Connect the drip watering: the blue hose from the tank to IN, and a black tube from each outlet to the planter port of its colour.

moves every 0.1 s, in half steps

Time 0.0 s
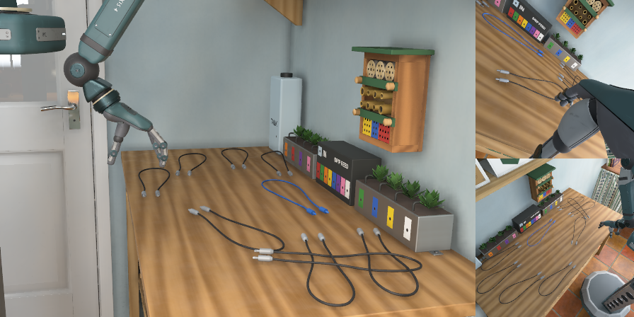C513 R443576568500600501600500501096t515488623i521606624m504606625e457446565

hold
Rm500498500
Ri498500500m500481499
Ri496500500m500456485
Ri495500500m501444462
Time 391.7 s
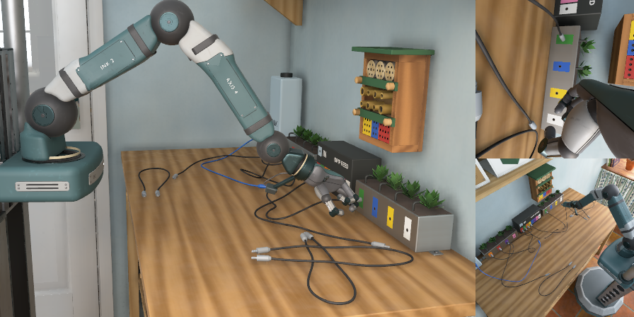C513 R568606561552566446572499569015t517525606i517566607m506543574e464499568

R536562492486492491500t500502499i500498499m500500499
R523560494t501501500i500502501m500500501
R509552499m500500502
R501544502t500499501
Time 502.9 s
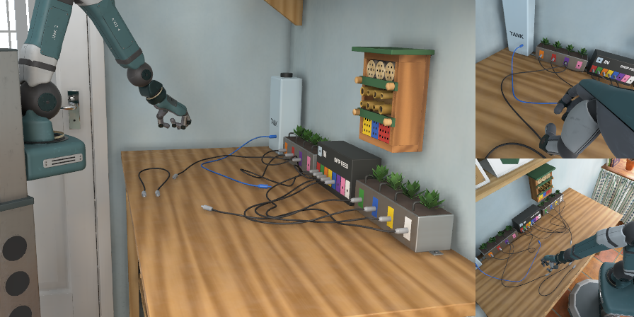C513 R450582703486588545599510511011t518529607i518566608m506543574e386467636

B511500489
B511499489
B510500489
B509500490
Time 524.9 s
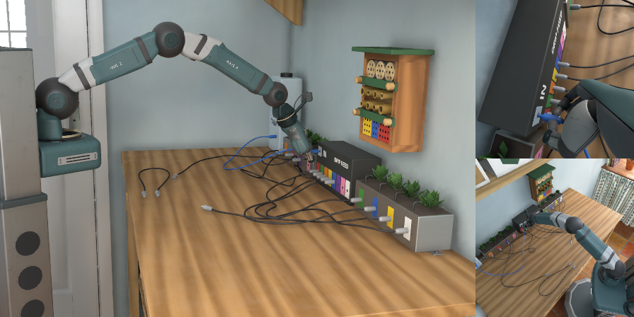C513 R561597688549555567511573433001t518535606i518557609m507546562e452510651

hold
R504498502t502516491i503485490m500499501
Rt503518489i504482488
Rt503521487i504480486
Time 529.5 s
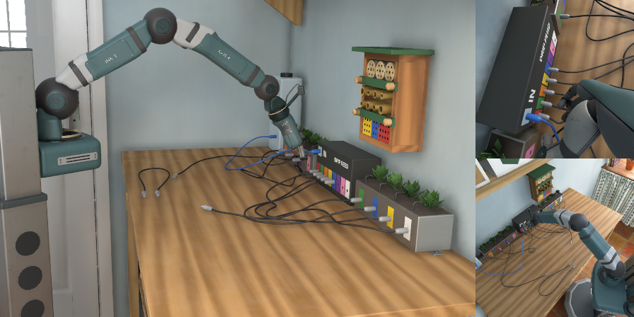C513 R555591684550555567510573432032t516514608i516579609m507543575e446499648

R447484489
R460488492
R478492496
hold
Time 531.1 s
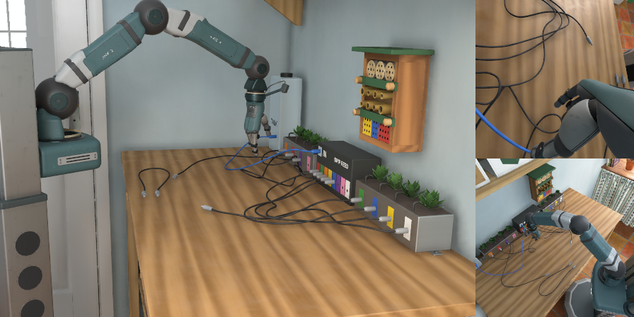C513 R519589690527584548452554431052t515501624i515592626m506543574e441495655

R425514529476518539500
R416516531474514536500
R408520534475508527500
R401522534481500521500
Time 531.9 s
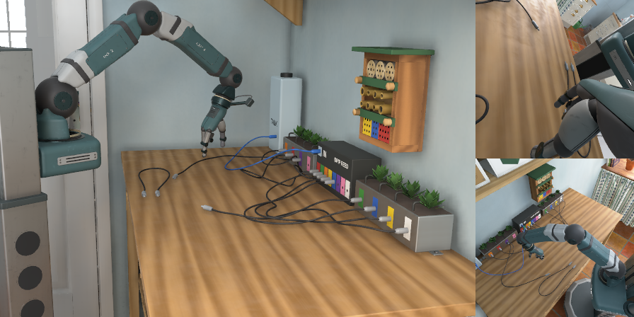C513 R480597703502597525439521424052t515501624i515592626m506543574e432494669

R398520529500478500500
R399520528500478500500
R405518526501478502500
R415516522501478502500
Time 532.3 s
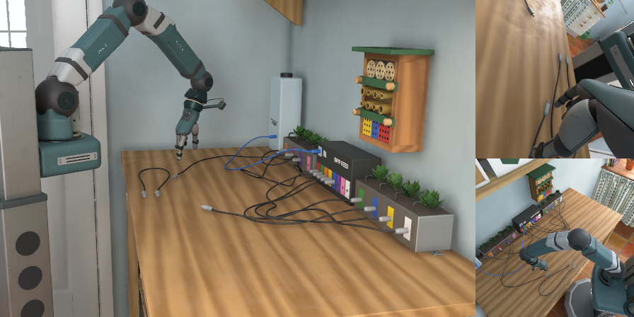C513 R458601710499597525452521415052t515501624i515592626m506543574e421489673

R433514516501482502500
R452510512500486500500
R476506505
hold
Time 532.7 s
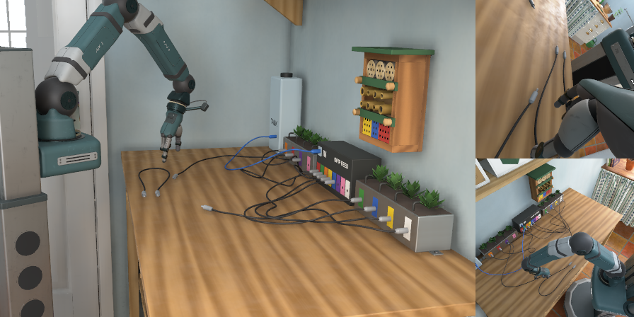C513 R446604713496597525461521410052t515501624i515592626m506543574e416487675

hold
hold
R514514492498502501500
R528530485500506503500
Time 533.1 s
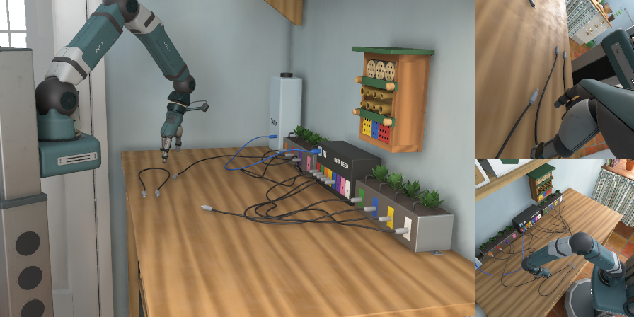C513 R447605712496597525460521411052t515501624i515592626m506543574e417488675

R533538484500508500500
R525538487500508500500
R513536493
R508532497
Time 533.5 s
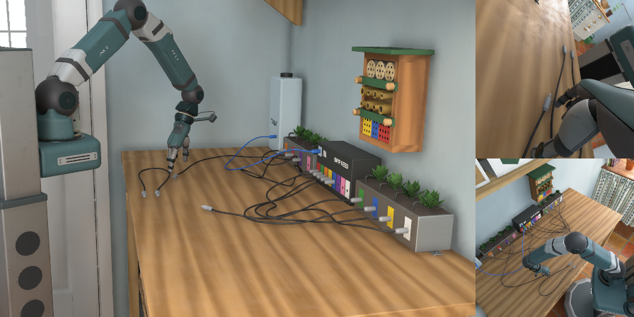C513 R453612709496597524456520413052t515501624i515592626m506543574e422493677

R518520497500504500500
R534510495500508500500
R544504493500510500500
R547502493500510500500
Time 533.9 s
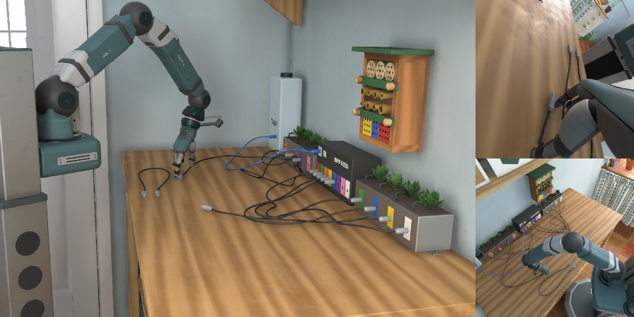C513 R459616708497597524452520415052t515501624i515592626m506543574e427496677

R549500497502510499500
R549500499502508499500
R548500502500508500500
R548500505500508500500
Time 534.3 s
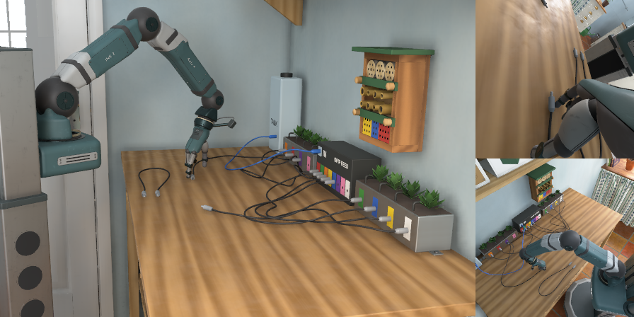C513 R468616708498597525447521418052t515501624i515592626m506543574e432500676

R547500511500506500500
R545500515500506500500
R543498516
R539490516502504499500
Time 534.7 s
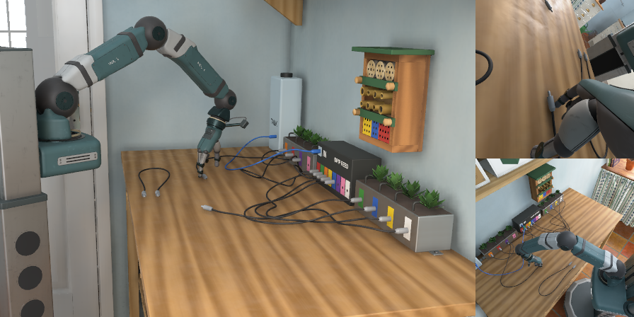C513 R479616710499597525443520420052t515501624i515592626m506543574e437507676

R520466508
R500442500500500500500
R489436495
R490448497
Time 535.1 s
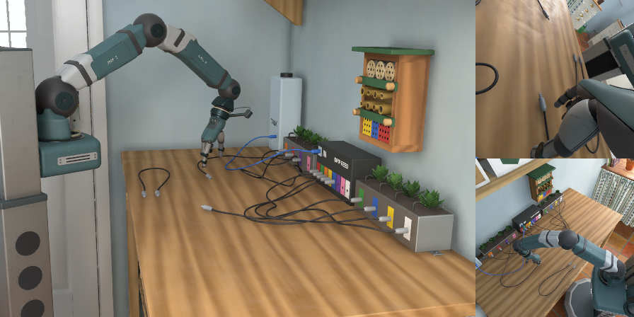C513 R481606711500597525443520420052t515501624i515592626m506543574e435503675

R494470499
hold
hold
hold
hold
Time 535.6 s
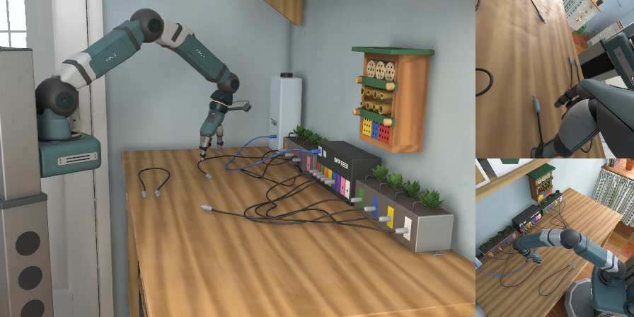C513 R480602710500597525443520420052t515501624i515592626m506543574e434501674

R493516493495504503500t500503499i500496498
R485534486489508508500t501508494i500489486
R480546482483510510500t500513485i500488483
R480546482481512511500t500511484i501490485
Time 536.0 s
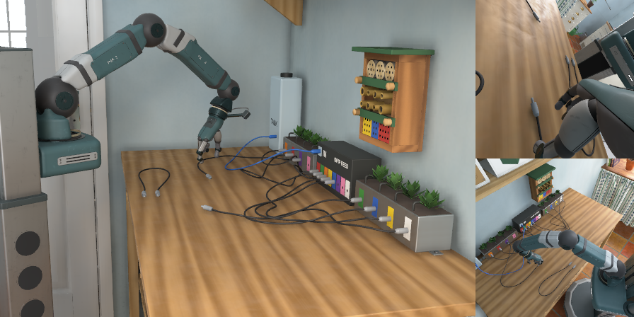C513 R478608708496598518439512422038t516510619i515581615m506543574e436505676

R483542483483510510500t500509487i501491493
R485534486486508508500t501511494i501489498
R491520491t501510498i501489500
Rt501510500i501495500
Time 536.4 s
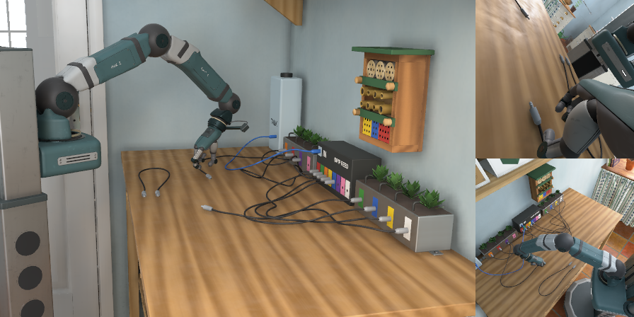C513 R474615705492599508434501425022t516520607i517571608m506543574e439511678

Rt500503500i500499499
Rt500502498i501494497m500500499
Rt500497500i500498500m500501500
Rt500501500m500500501
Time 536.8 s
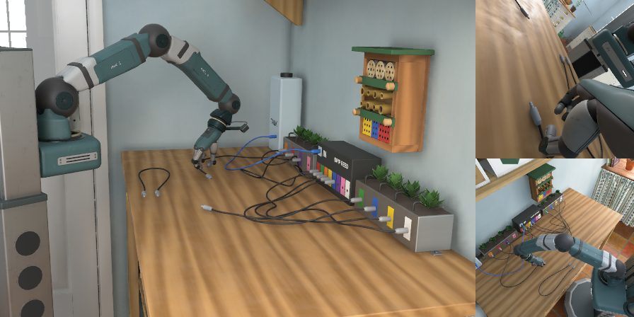C513 R474615705492599508434501425013t517526606i518564606m506543574e439511678

Rt501504499i501496499m499500500
Rt502515494i503486493m500500497
Rt501503499i501497499m500500499
Rt500498501i499505502m500500501
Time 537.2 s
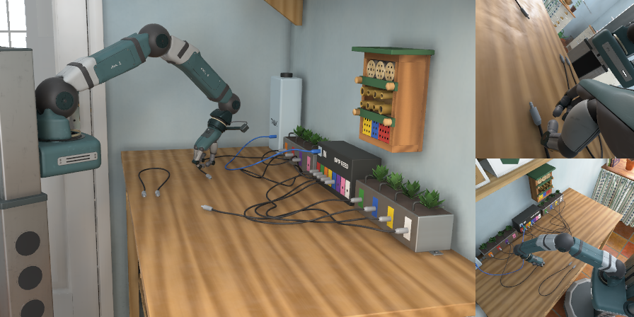C513 R474615705492599508434501425000t518535603i520556603m506544572e439511678

R502502499498500501500
R510516490498504501500
R519532482498506501500
R516540484
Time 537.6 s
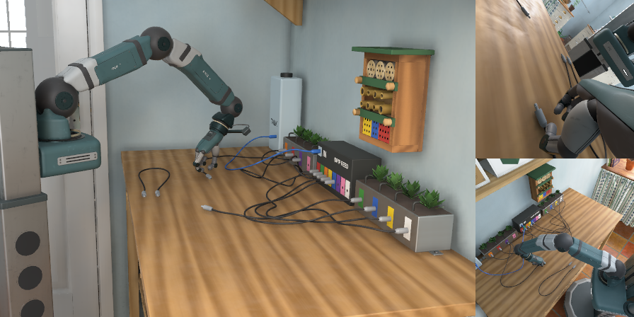C513 R476617703491599508432500426010t518529606i518565607m506543574e441514678

R509536491500502500500
R502522499
hold
hold
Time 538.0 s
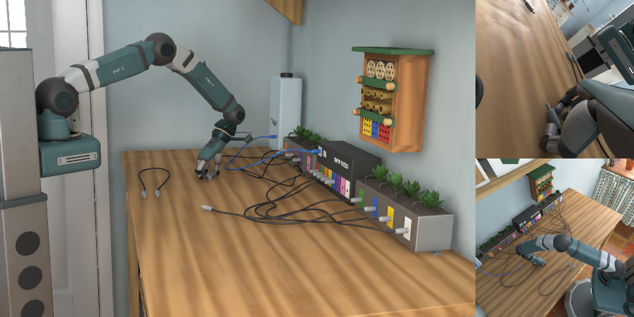C513 R477623702491599508431499427011t518529606i518565607m506543574e443517678

Rt500504501i500496501
hold
Rt500504500i500496501
Rt500503500i500496501
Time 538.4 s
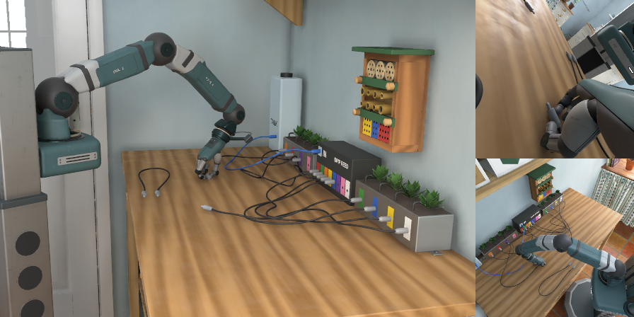C513 R477623702491599508431500427006t518532607i518562607m506543574e443517678

Ri500495501
Rt500502500
Rt500501498i500498498m500500499
Rt501505496i501495496m500500497
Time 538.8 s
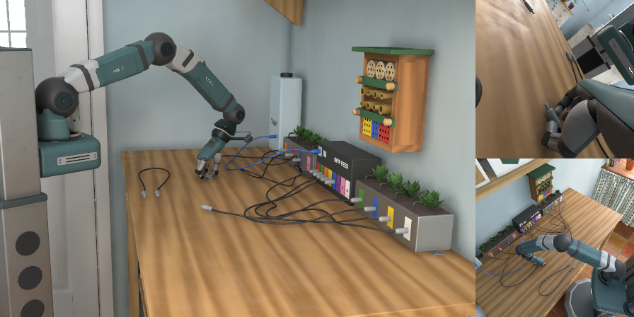C513 R477623702491599508431500427004t517533607i518560608m506543574e442517678

R501504502503498500500t501509495i502492495
R500498500512490499500t501508496m500500497
R499492498522478499500t501509496i501492497m500500497
R500486497532466497500m500500497
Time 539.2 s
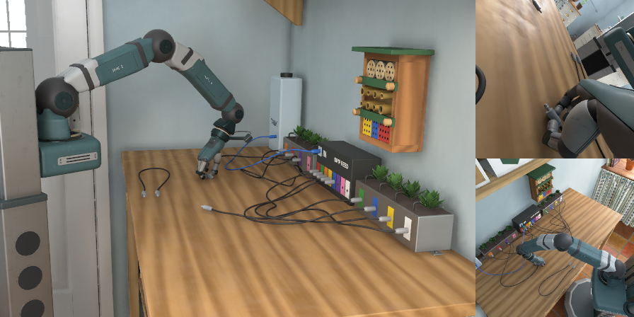C513 R477623702490598515437506423001t517535605i519558606m506543570e442514677

R500484497538458495500i501492497m500500497
R500482497541452492500t502509496m500500497
R500484497540448491500t501507497i501493498m500500497
R500484497538446488500m500500497
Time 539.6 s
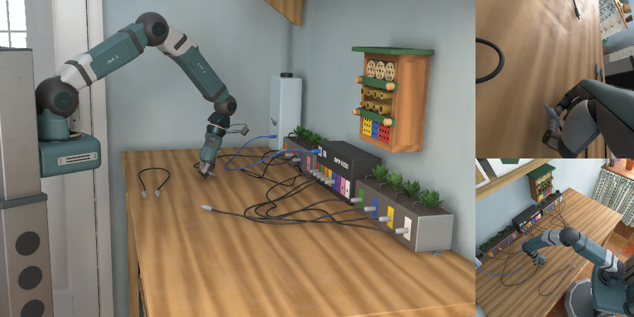C513 R477619702486591538466532412001t518535605i518558607m506544567e437502671

R499486498534444486500m500500497
R499488498533444484500m500501498
R502492499529442482500m500501498
R502494499525442480500i502492496
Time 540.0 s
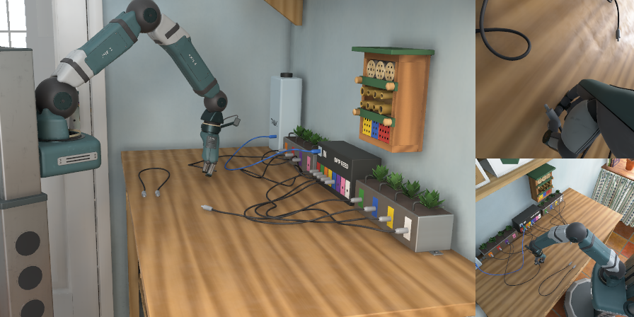C513 R477616703477583551507554416001t517535606i518558608m506544564e433493665

R502496499522442476500t502508496m500501499
R502498499520442476500t502509496i502491495
R502500499516440474500
R502504499513442471500t502510496i501490495
